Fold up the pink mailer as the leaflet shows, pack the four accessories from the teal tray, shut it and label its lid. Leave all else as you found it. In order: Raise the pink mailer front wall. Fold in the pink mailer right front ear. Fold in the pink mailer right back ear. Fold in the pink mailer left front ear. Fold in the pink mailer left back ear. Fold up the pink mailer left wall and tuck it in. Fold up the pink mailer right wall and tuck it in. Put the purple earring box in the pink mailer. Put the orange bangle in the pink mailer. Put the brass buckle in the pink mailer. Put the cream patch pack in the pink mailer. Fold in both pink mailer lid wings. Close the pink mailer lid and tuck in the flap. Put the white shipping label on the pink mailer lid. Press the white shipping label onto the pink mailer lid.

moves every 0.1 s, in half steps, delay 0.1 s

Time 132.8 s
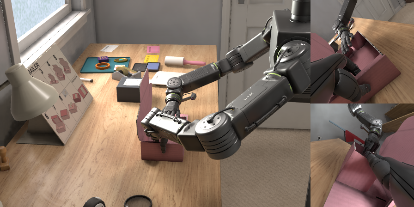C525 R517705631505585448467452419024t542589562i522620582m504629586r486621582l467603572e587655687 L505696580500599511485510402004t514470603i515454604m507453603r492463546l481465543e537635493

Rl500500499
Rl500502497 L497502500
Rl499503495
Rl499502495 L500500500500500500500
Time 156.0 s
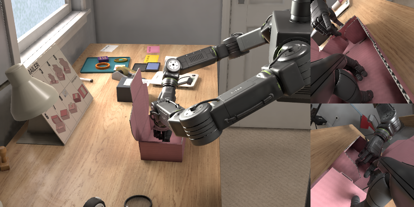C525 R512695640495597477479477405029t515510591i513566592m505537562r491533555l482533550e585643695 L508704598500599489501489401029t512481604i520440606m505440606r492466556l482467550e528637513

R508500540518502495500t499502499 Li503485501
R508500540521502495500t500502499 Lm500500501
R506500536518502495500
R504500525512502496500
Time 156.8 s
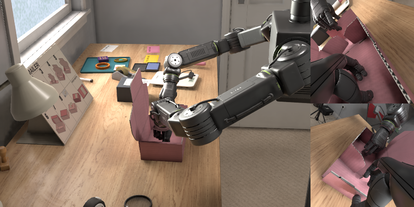C525 R514695650498600493477492403026t515513590i513566592m505537562r491533555l482533550e586638698 L507704598500599489501489401029t512481604i520440605m505440605r492466556l482467550e528637513

hold
Rt498500500i500495500
Lm500499501
Ri501495500
Ri501495500
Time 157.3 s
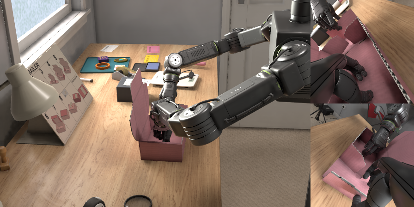C525 R515695650498600493477493403024t514513591i514562592m505537562r491533555l482533550e586638698 L508704598500599489501489401028t512481604i520440605m506441605r492466556l482467550e528637513

Ri500495500
Ri500495500
Ri501495500
Ri501495500 Lm500498500
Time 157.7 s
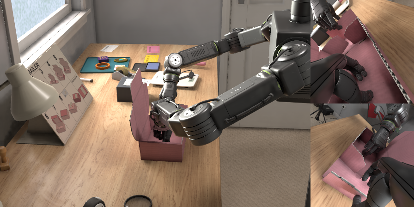C525 R515695650498600493477493403021t514513591i514556592m505537562r491533555l482533550e586638698 L508704598500599489501489401028t512481604i520440605m505441605r492466556l482467550e528637513

Ri501495500
Ri500495500
Ri500495500
Ri500494500 Lm500499501
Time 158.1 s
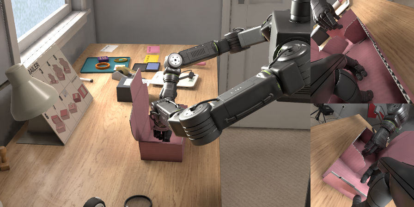C525 R514695650498600493477493403018t514513591i515550592m505537562r491533555l482533550e586638698 L508704598500599489501489401029t512481604i520440605m505440605r492466556l482467550e528637513

Ri501494499
Ri501496499
Rt500504500i501498498
Rt500508499i501495496m500500498r500500498l500500498
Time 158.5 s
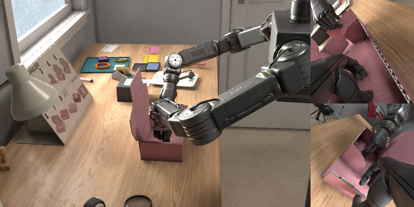C525 R515695650498600493477493403015t514513591i516544592m505537562r491533555l482533550e586638698 L508704598500599489501489401029t512481604i520440605m505440605r492466556l482467550e528637513

Rt500512497i501492494m500500497
Rt500510497r500500497
Rt501511497i501492497m500500497l501500498
Rt501510498i501493498r500500498
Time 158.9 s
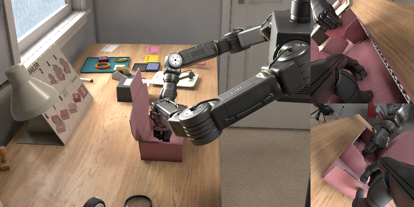C525 R515695650498600493477493403000t514524589i517537586m505537559r491533553l482533548e586638698 L508704598500599489501489401029t512481604i520440605m505440605r492466556l482467550e528637513

Rt501510497i501492496m501500497r500500498l501500498
Rt501511495i502491494r500500498l500500498
Rm500500497r500500498 Lm499499501
Ri502490492r500501498l500500498
Rm500500498r500501498
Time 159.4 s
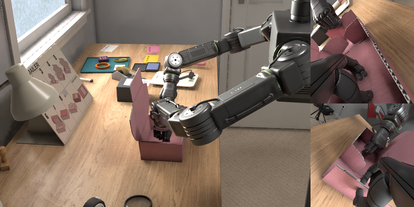C525 R515695650498600493477492403000t514526591i517537589m505537555r492533550l482533545e586638698 L508704598500599489501489401029t512481604i520440605m505440605r492466556l482467550e528637513

hold
R498490496504500498500
R497472490508500499500m500501499r500501499l500501499
R495456482515500496500 Lm500499500
R494446471521500495500e473468500
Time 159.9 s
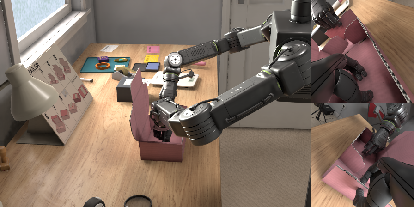C525 R514693650498600495477494403000t514526591i517537589m506537554r492534548l482533544e586638699 L508704598500599489501489401029t512481604i520440605m505440605r492466556l482467550e528637513

R492448460527500492500e457466492
R491454450536500491500 Lm501499501
R490458441539500490500t501512493r500501499l500501500
R489464436540500492500e423464460
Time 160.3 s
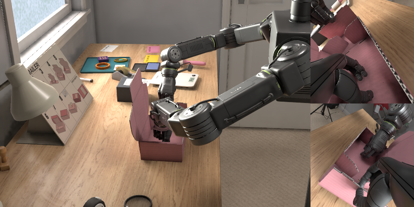C525 R514686645502600509477509403000t514526591i517537590m506538553r492535548l482534543e580633698 L508704598500599489501489401028t512481604i520440605m505440605r492466556l482467550e528637513

R487476435537500492500i501496495e421456456
R488486433532500493500t502509496e425452454
R488492433526500494500e430454451
R489496436521500495500e436460448 Lm500499500
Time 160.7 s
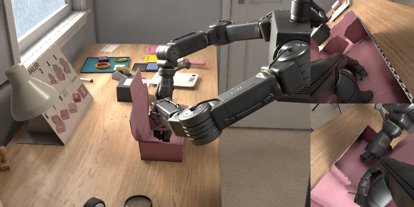C525 R512681635507595530478530407000t514530588i517537589m506538553r492536547l482535543e567626691 L508704598500599489501489401029t512481604i520440605m505440605r492466556l482467550e528637513

R491498450515500496500i501494496e451468455
R495498469
hold
hold
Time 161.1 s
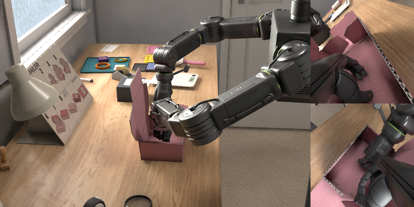C525 R510680626509592539479540411000t514530588i517538589m506538553r492536547l482535543e559621684 L508704598500599489501489401029t512481604i520440605m505439605r492466556l482467550e528637513

R500502500500500500500
Lm500500501
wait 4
Lm500501500
R499502502
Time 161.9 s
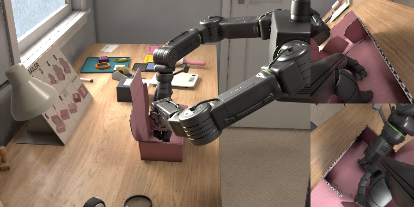C525 R510680626509591539479541411000t514530588i517538589m506538553r492536547l482535543e558620683 L508704598500599489501489401029t512481604i520440605m505440605r492466556l482467550e528637513

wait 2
R503500527488500504500t502506498i501497497r500500501
R508500555474500506500t501498501i499509501m500499504r500500503l501499503 Li502486501
R513500582461500510500t499487502i497520503m500498505r500498506l501497504
R515502596456500511500t499485503i497522503m500499508r500499504l500499503
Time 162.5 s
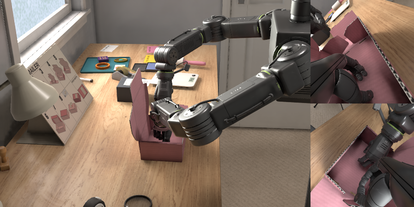C525 R511680630507595532478533408000t515529589i516542589m506537555r492535549l482534545e562621687 L508704598500599489501489401029t512481604i520439605m505441605r492466556l482467550e528637513

R516506602453500511500t499487502i498519501l500500502 Lm500499500
R516512602451502510500t500493500i499510500r500500502l500500501
R516524599451502510500l500500501 Li502486502
R515536596453502511500t500499499l500500501
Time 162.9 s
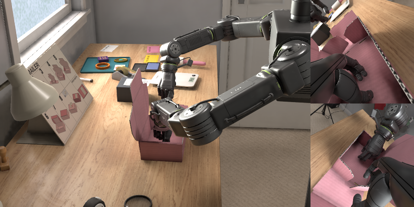C525 R514681644502600509477509403023t514515591i514564592m506536562r492534552l482533547e578625699 L508704598500599489501489401028t512481604i520440605m505441605r492466556l482467550e528637513

R512546587455502512500r500500502l500500501
R511552571460500511500l500500501e540532506
R506552541473500508500l500500501
R502550511l500500501
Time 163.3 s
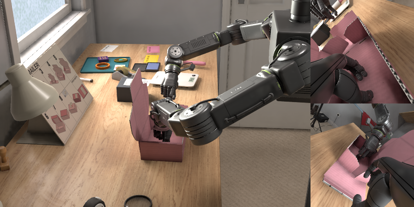C525 R516689659495598480477479405025t514514590i514565592m506536562r492534555l482533549e589630703 L508704598500599489501489401029t512481604i520440605m505440605r492466556l482467550e528637513

R497546490l501500501
R497542483
R498528486
R499516492
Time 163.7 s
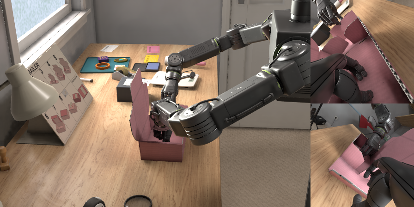C525 R516696658494597476477475406025t514514590i514565592m506536562r492534555l482533550e589634701 L508704598500599489501489401029t512481604i520440605m505440605r492466556l482467550e528637513

hold
hold
hold
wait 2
R498498499
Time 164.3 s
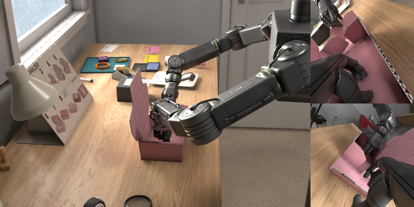C525 R516697657494597476477476406025t514514590i514565592m506536562r492534555l482533550e589635701 L508704598500599489501489401029t512481604i520440605m505440605r492466556l482467550e528637513

Li503485501
hold
R500500497
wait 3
R497498493506500499500t500502500i500497500
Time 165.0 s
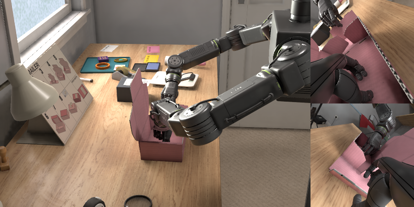C525 R516697657494597476477476406025t514514590i514565592m506536562r492534555l482533550e589635701 L508704598500599489501489401029t512481604i520440605m505440605r492466556l482467550e528637513

R496496488510500497500t500504500i500495500
R497494483514500498500t500504500i500495500
R497494480514500498500t500503500i501495500
R495494482514500498500t500502500i501495500
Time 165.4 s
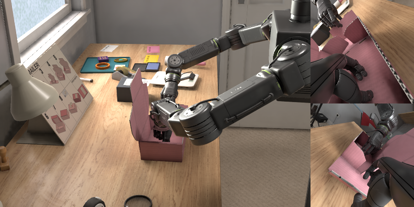C525 R516697656495598480477480405020t514517590i514561592m506536562r492534555l482533550e588634701 L508704598500599489501489401029t512481604i520440605m505440605r492466556l482467550e528637513

R497492480515500496500t500502500i500495500 Lm500501500
R497494480515500496500i500495500
R497492480515500496500t500498500i501495500
Ri501495500 Li502485502m500500501
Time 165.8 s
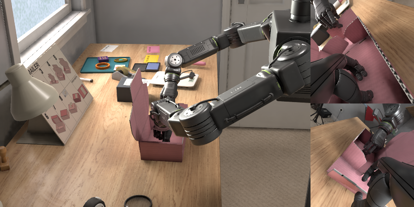C525 R515696653497599489477488403014t514519591i514555592m506536562r492534555l482533550e586632701 L508704598500599489501489401028t512481604i520440605m505440605r492466556l482467550e528637513

Ri501495500
Ri500495500
R498500499i500495500 Lm500499500
Ri500495500
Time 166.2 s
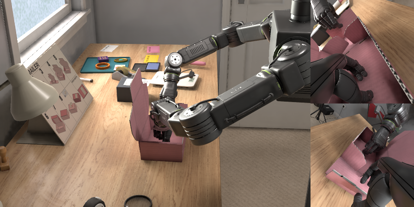C525 R515695652498600493477493403014t513516591i515548592m506536562r492534555l482533550e585631701 L508704598500599489501489401028t512481604i520440606m505441606r492466556l482467550e528637513

Rt500501500i500499500 Li502484501
Rt501505499i501497498r500500499
Rt501510498i502494495m500500498r500500497l500500498
Rt501514496i502490493m500500497
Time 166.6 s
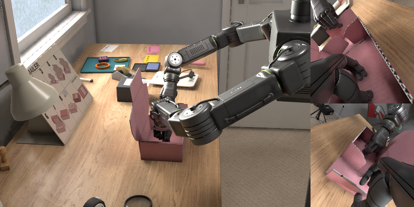C525 R515695652498600493477493403011t514518591i516545592m506536562r492534555l482533550e585631701 L508704598500599489501489401029t512481604i520440606m505440605r492466556l482467550e528637513

Rl500500498
Rt501512496i501491496m500500497r500500498l500500498
Rt502512496i502490496r500500498
Rt502512495i502489494m500500497r500500498l500500498
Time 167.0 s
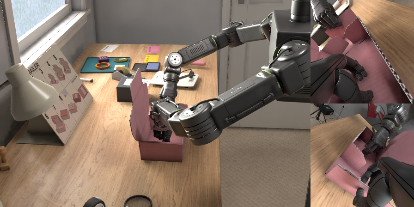C525 R515695652498600493477493403000t514526589i517539588m506536559r492534552l482533547e585631701 L508704598500599489501489401029t512481604i520440606m505440605r492466556l482467550e528637513

Rt502514493i503489492r500500498
Ri503489491m500500497r500500498l500501498
Rr500500498 Li503485500
hold
Rm500501499r499501499l500501499
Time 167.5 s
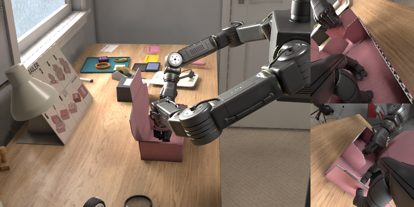C525 R515695652498600493477493403000t514526591i517538590m506536554r492534549l482534544e585632700 L508704598500599489501489401029t512481604i520440605m505440605r492466556l482467550e528637513

hold
Li502485502m500500501
R497492493503500500500m500501499r500501499l500500499
R495476482507500497500
R494460471515500496500
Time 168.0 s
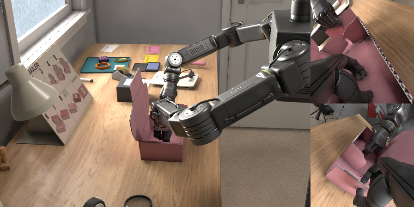C525 R515695652498600493477493403000t514526591i517538590m506537553r491535548l482535543e585631701 L508704598500599489501489401029t512481604i520440604m505440605r492466556l482467550e528637513

R494450464521500495500e468462497
R491448457529500494500e458460490
R491454450536500491500e443458480 Li502485502m500500501
R490456441539500490500t502515492i503488489r500501500e434464468
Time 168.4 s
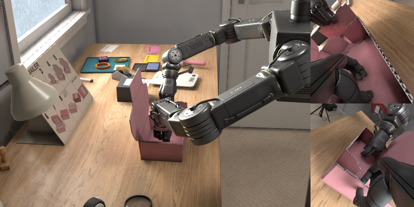C525 R514688647501600504476504403000t514527591i517538590m506538553r492536547l482535543e581627700 L508704598500599489501489401028t512481604i520440604m505440605r492466556l482467550e528637513

R489464436540500492500
R488474433537500492500i502494493 Li502485502
R487486432532500493500 Lm500499501
R501504513492500501500 L500500500500500500500i502486502
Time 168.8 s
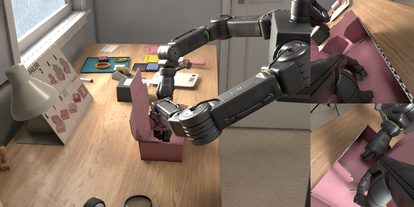C525 R513682638506597525477526406000t515530589i517537590m506538553r492536547l482535543e569621694 L508704598500599489501489401029t512481604i520440605m505440605r492466556l482467550e528637513

Ri502492494 Li502487502
L500502503
Lm500501500
Li501492500m500501499
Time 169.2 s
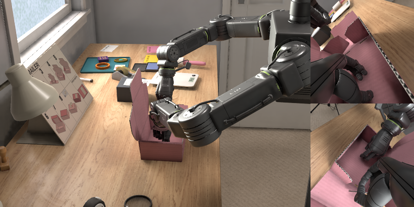C525 R512682639506597522477523405000t515531589i517539590m506538553r492536547l482535543e571622695 L507703598500600490501490401031t512481604i521436607m505439606r492466556l482467550e528637512

R501498496503500500500 L503508495i501493500
R500494486511500498500 L506520492i501495500
R500492473517500497500 L510528490i500496500
R495492455521500495500 L511530488i500497500
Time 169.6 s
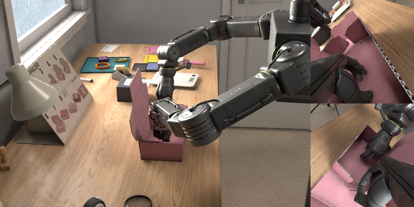C525 R512682639505597523477523405000t515531589i517539590m506538553r492536547l482535543e571622695 L507703598500599490501490401031t512481604i521434607m505440605r492466556l482467550e528637512

R491494443521502495500 L508528489i501498500
R488494438521500495500e440488443 Li501500500
R490496441518500495500e450486450 Li502502500
R493496461 Li502503500
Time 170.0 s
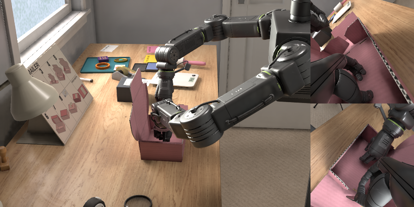C525 R511681631509593534478536409000t515531589i517539590m506538553r492536547l482535543e563621688 L508704598500600492502492400032t512481604i519434605m505440605r492466556l482467550e529638511

Li502504501
Li502505501
R501500498502500501500 Li501507501
Li501507501
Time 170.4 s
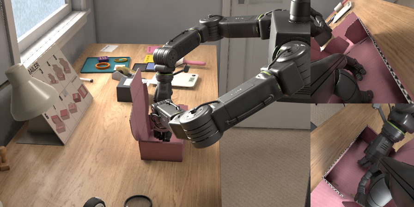C525 R511680626510592539478540411000t515531589i517539590m506538553r492536547l482535543e558619684 L508704598500600493502493400031t512481604i520434605m505440605r492466556l482467550e529638511

Li501508501
Li501509500
Rt502510495 Li501509500
Rt502509497i501495498m500499501 Li501510500
Rt501500507i498507510m499497512 Li501511499
Rt498482515i499527517m498509537r500498502l500500501 Li501511499
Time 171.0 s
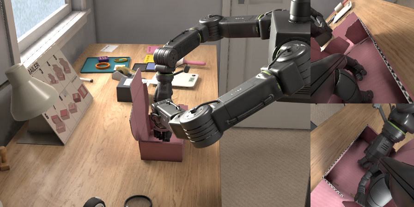C525 R511681626509591540478541411000t514531589i517539590m506538553r492536547l482535543e558619684 L508704598500600493502493400031t512481604i520436606m505440605r492466556l482467550e529638511

Rt498464513i502540514m498536549r500499503l501499504 Li501512499
Rt497463506i502536505m499553537r500499504l501498506 Li500512499
Rt500477500i504521498m501542515r500499503l501498505
Rt500490498i503511497r500500502l500499503 Li500513498
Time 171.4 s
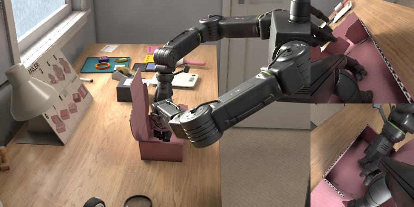C525 R511681626509591540478541411060t512500605i517578607m504567604r492535550l482534546e558619684 L508704599500600493502493400030t512481604i520437606m505440605r492466556l482467550e529638511

Rt500496499m501508499r500500502
Rl500500501
Rr500500502
Li500502500
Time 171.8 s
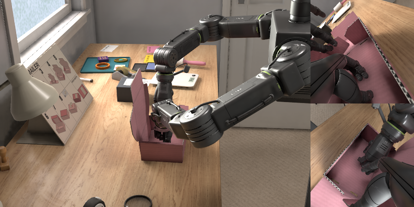C525 R511681626509591540478541411081t512490603i519586605m505589605r492535553l482533549e558619684 L508704598500600492502492400024t512481604i520447604m505442604r492466556l482467550e529638511

Li501497501m500497502
Rr500499501 Li501493502m500496503
R499500502t500502500i500499500m500497500r500499501 Li501490503m500495504
R502498521490500503500t500507501i500493500m500492500 Li501488503
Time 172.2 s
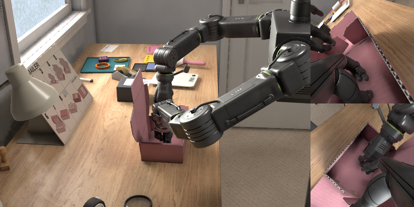C525 R511680626509591540478541411081t512490603i520586605m505590605r492534555l482533550e558619684 L508705598500600491501491400021t512481604i520452603m505443603r492466556l482467550e529638511

R507496546479500505500t500512501i500490500m500488500 Li502486503m501494505
R511494574467500509500t500514501m500488500 Li501484503
R515494594460500508500t500512500i501491499m500488500 Li501483503m501494505
R516494602456500511500t500512500i501489500m500488500 Li501483503
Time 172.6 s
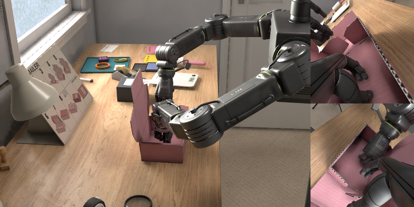C525 R512680633506596528477529407060t512504605i519576606m505576605r492534555l482533550e564620690 L508704597499600491501491400024t512481604i520448604m505442604r492466556l482467550e529638511

R515496604454500509500t500513500i500488500m500488500 Li501482503m500493505
R514506598453500511500t500503500i500498500m500497500 Li501482502
R513518592453502511500t501513498i499494499m500495499r500500499l500500499 Li501481502m500492505
R512532584453502511500t500502500i500495500m500496500r500500501l500500501 Li502481502
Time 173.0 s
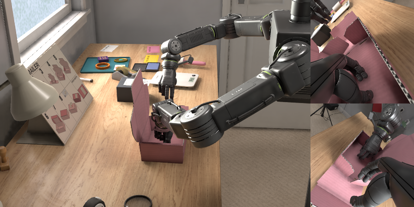C525 R514680649500600502477502403039t512514605i520565605m505565605r492534555l482533550e581623701 L508704597499600491501491400026t512481604i519444604m505442605r492466556l482467550e529638511

R510540573456502511500t500503500l500500501 Lm500491504
R505544548468500507500t500504500i500498500m500498500r500500501e526528501 Li502482501
R502542521t502519495i499491498m500492498r500500498l501501498e508520496 Li502482501
R500538497t500499500i500499500m501499500r500500499l501500500e497514493 Lm501490504
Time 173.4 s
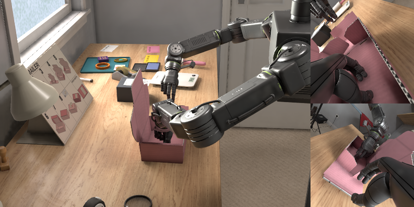C525 R516686659495598479477478405026t513522604i520559605m505561605r492534556l482533550e590629704 L508704597499600491501491400027t512481604i519442605m505442605r492466556l482467550e529638511

R497536483500500500500i500502501 Li502482501
R496534478503500500500m500503501r500500501l500500501
R496532478i500502500 Li502482501m500489503
R497522483503500500500
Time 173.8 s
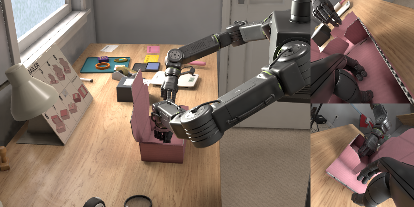C525 R516691658495597478477477405027t513520604i520559606m506560605r492534555l483533550e589631703 L508704597499600491501491400028t512481604i520441605m506441605r492466556l482467550e529637511

R498512489503500500500 Li502482501
R498504496 Li502482501
Lm500489503
hold
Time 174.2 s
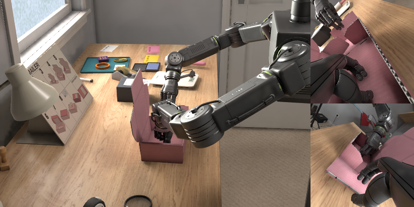C525 R515694655495598480477479405029t512519604i520560605m505560605r492534556l482533550e588632702 L508704597500600491501491400028t512481604i520440605m505441605r492466556l482467550e529637511

hold
Li503482501
Lm500488503
R500502503
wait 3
Rt500502500i500498500m500498500
Rt500505500i500495500m500495500
Rt500505500 Li503483501
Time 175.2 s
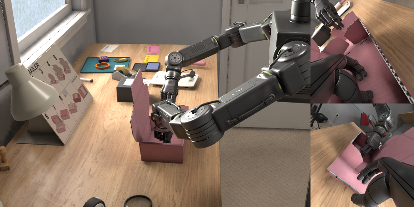C525 R516694656495598480477479405028t512519604i520559605m505559605r492534556l482533550e588632702 L508704597500600491501491400028t512481604i520440605m505440605r492466556l482467550e529637511

Rt500505500i500495500m500495500 Lm499488503
Rt500504500i500495500m500495500
Rt500504500i500495500m500495500
Rt500504500i500495500m500495500 Li503484502
